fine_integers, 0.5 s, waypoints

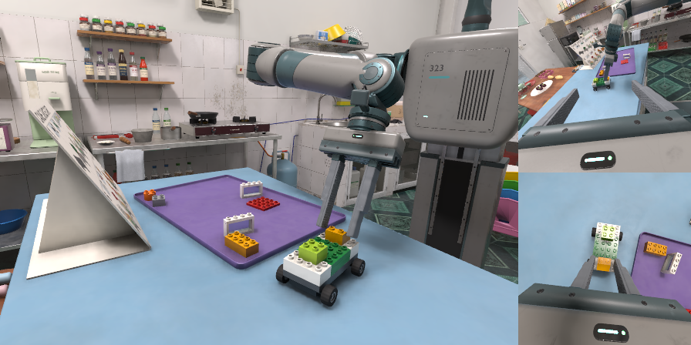R 665 -27 918, 44 2 -90, 5 -100 0, 44. L 562 304 1109, 25 -90 -35, -97 -20 -17, 128. Base. Camera 1102 204 1135, -70 -67 -26, -69 72 1
66482,-2749,91795,-30543,-731,-7009,4432,56230,30447,110875,16023,-14689,12793,12800,0,0,0

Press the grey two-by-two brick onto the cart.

66833,-4624,94719,-30599,-475,-7001,4432,56244,30439,110856,16027,-14702,12797,12800,3,-1,-1
